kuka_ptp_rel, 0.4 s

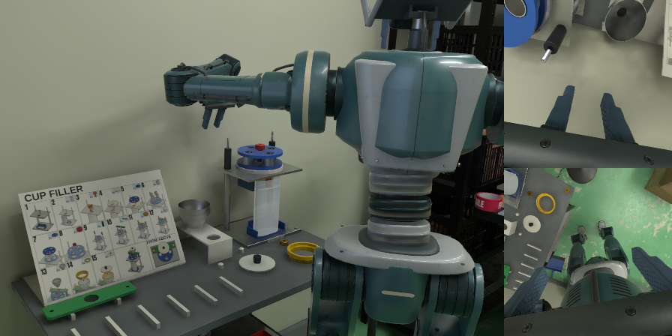R joints 144 17 -92 93 143 -100 80, 288 -12 674, 0 0 -100, 0 -100 0, 110. L joints 75 81 -70 94 66 -84 -118, 469 553 400, 27 32 -91, -76 65 0, 36. Torso joints 494. Base. Camera -1061 141 705, 95 17 -27, 18 -98 3

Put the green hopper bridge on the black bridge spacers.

L: PTP_REL {A1 1.00, A2 12.06, A3 3.16, A4 9.88, A5 5.45, A6 -3.26, A7 -1.02}
L: GRIP(71.6)
SET_base({forward -0.2, left 0.2, turn_left 0.01})
